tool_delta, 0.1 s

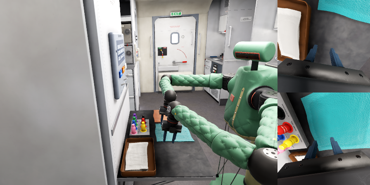R 160 603 1113, -16 99 0, 99 16 -4, 43. L 150 603 899, -17 99 0, 99 17 -3, 43. Base. Camera 694, -2 31 95, 100 5 0

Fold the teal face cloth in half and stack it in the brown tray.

R539516502492501500505 L539516501491500500506 B500500500
